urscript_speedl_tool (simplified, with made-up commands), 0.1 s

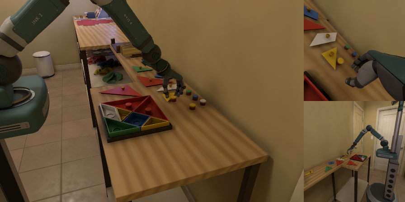R 89 464 906, -1 100 0, 89 1 45, 34, tips 16 22 125, 21 71 125, 4 72 125. Base. Camera 532, 0 48 88, 100 1 0

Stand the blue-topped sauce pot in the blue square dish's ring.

speedl(in_tool([0.025, 0.248, 0.000, 0.00, 0.01, -0.05]), a=5)
rq_move(163)
set_thumb([0.000, 0.000, 0.000])
set_index([0.000, 0.000, 0.000])
set_middle([0.000, 0.000, 0.000])
set_base([0.000, 0.000, 0.00])
